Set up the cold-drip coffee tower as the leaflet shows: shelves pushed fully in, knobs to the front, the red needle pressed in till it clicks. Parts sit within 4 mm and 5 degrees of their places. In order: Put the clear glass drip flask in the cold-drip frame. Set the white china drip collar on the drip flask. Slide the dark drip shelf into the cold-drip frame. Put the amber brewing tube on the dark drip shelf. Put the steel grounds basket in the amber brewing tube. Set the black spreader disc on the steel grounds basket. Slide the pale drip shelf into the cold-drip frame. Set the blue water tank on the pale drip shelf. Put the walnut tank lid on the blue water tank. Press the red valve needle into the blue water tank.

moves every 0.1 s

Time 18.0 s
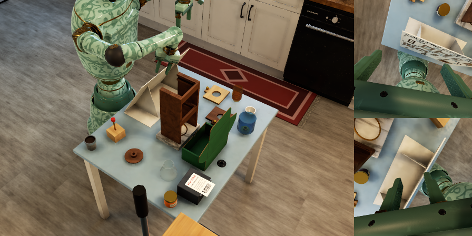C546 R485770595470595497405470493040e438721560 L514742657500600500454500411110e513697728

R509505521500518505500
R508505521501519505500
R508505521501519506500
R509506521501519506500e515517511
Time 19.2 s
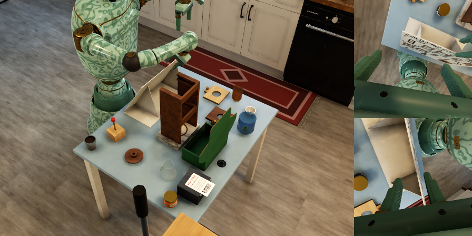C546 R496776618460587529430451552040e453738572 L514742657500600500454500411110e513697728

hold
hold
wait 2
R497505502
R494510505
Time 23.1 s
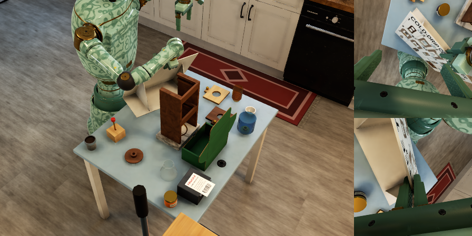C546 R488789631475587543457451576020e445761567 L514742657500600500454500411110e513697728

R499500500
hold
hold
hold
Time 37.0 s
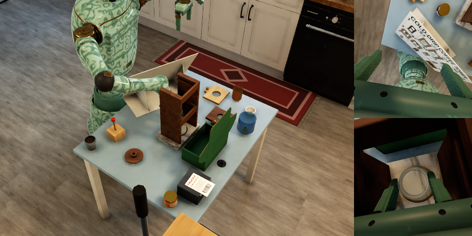C546 R508822561544584468441500419052e424748550 L514742657500600500454500411110e513697728

R499501500500500500515
hold
hold
R500499500
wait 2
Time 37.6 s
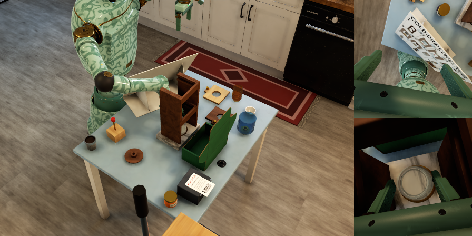C546 R508822561544584468441500420067e424748550 L514742657500600500454500411110e513697728

R497493502
R493487505
R488482508
R484481511
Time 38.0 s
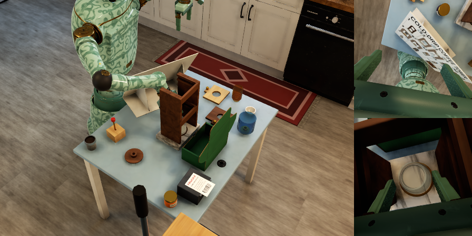C546 R504817563545584468441500419067e422745548 L514742657500600500454500411110e513697728

R478480516
R473479520
R475473519
R480465514
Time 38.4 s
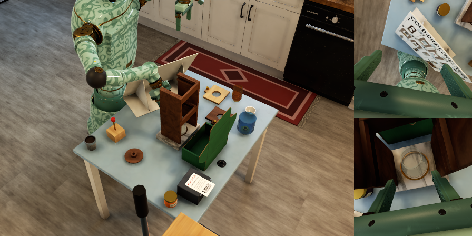C546 R495806571545583468441501419067e417740546 L514742657500600500454500411110e513697728

R489458508
R496453503
R500451500
R501451500
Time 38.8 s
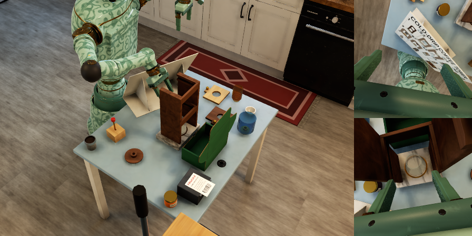C546 R493787572545583468441501419067e413730545 L514742657500600500454500411110e513697728

R501451500
R501451500
R500451500
R500450500
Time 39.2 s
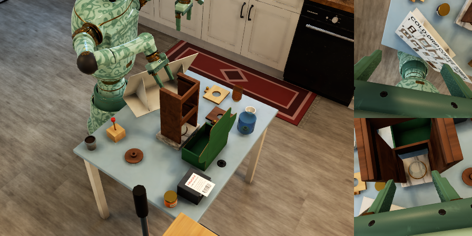C546 R493766572544584468441501419067e410720547 L514742657500600500454500411110e513697728

R501451500
R501452500
R500453500
R500455500
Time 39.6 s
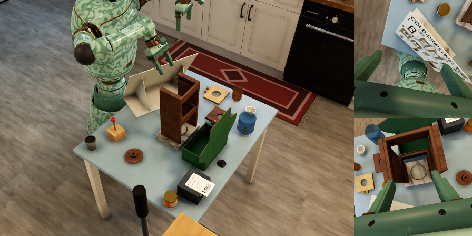C546 R493746572544584468441501419067e409711550 L514742657500600500454500411110e513697728

R500465500
R500476500
R500488500
hold
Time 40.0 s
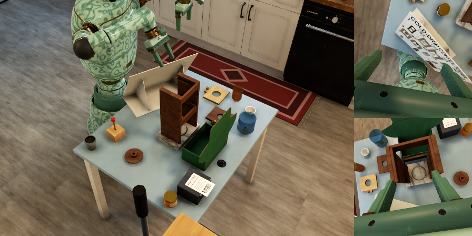C546 R493738572544584468441501419067e408706552 L514742657500600500454500411110e513697728

hold
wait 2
B500500499
B501499492
B502497479
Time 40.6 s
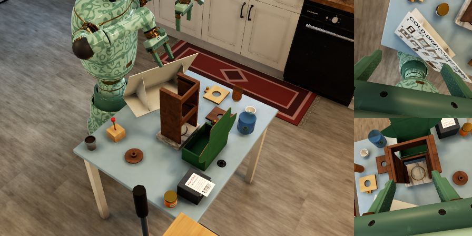C546 R491738571544584467440500420067e407706552 L514742655500600500453500412110e513697727

B504495463
B505493450
B506492439
B507491431
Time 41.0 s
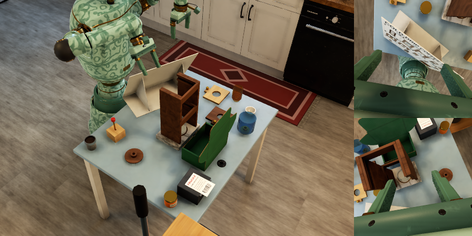C546 R473738554538584461428501431067e390706549 L508742634500600500440500420110e519697708

R499499500 B507491427
B507490427
B507491431
B506492438
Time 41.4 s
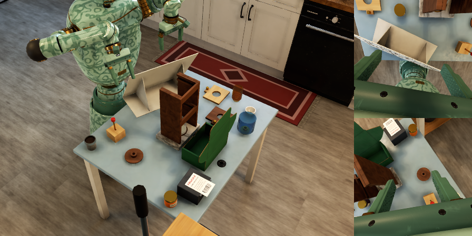C546 R445738537530584454415501447067e362706549 L496742608500600501424500434110e522697678

B505493448
B504495462
B503497477
B501500488
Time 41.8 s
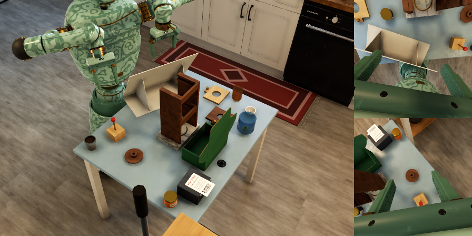C546 R431738531525584451410501456067e347706552 L489742597500600501418500442110e521697661

B502505483
B503511468
B505516452
B506519444
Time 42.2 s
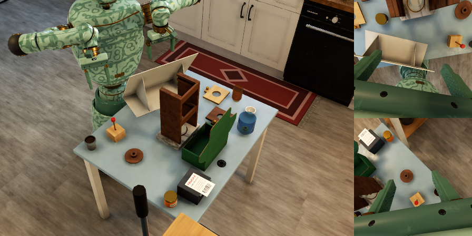C546 R421738530519584449406501465067e341706558 L485742589500600501413500451110e523697651

B506519445
B504515455
B503510472
hold
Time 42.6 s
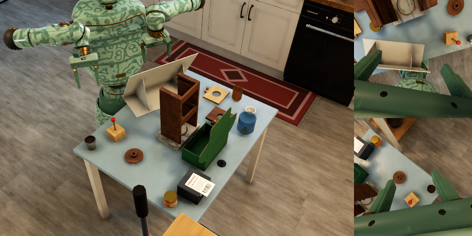C546 R410738530514584447403501476067e333706568 L481742582500600501408500461110e526697638

hold
hold
hold
L508499502499498500477
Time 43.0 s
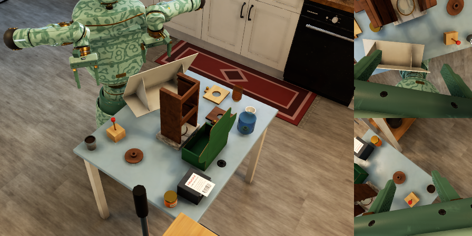C546 R411738530514584447403501476067e333706569 L481742582500600500408500461109e526697637

L518500503498496499500
L532500506496494498500
L542499508495492497500
L550499509494490497500
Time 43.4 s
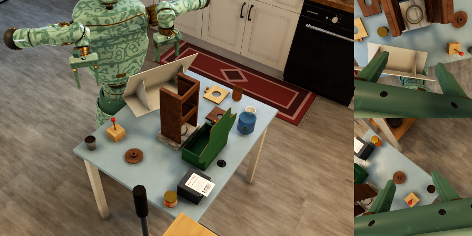C546 R411738530514584447403501476067e333706569 L496742585503600495412500452087e533699645

L553499510493489496500
L554499510493489495500
L554499510494488495500
L554501510495488495500
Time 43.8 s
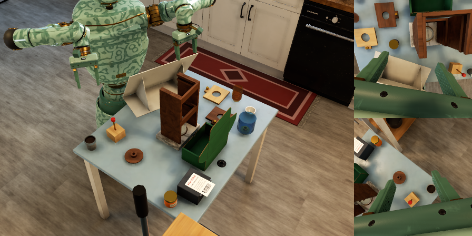C546 R411738530514584447403501476067e333706569 L519742588510598486422499438087e542704658

L555504510495489495500
L554511510495489494500
L551517510495490494500
L547525509495491495500
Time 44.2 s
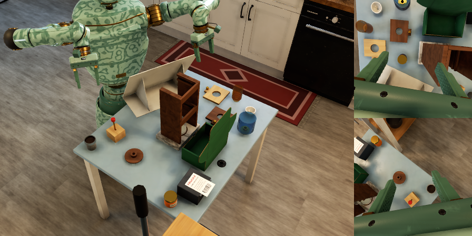C546 R411738530514584447403501476067e333706569 L541747592520596481432500427087e548712669

L543531508496491495500
L538537507496492495500
L534541506497493496500
L532544506497493496500
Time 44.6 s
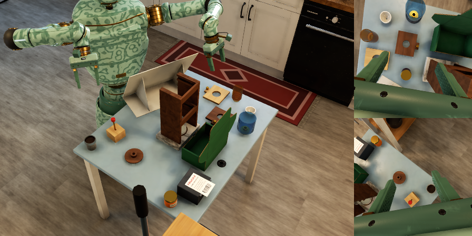C546 R411738530514584447403501476067e333706569 L557764595527594480441500420087e551723676

L531545506497494496500
L530545506497494496500
L530544506497494496500
L529545505498494496500
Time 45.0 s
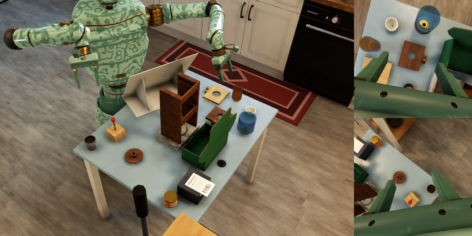C546 R411738530514584447403501476067e333706569 L570783598535591479448500414087e553732681

L529545505498494496500
L529545505497494496500
L530545506497494496500
L530545506498494496500
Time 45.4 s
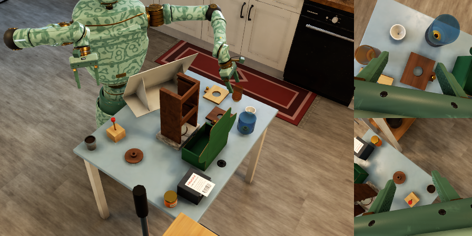C546 R411738530514584447403501476067e333706569 L582802600541589480456500410087e553737681

L530544506498494496500
L529544506497494496500
L529545506497495496500e500510487
L528543505498495496500
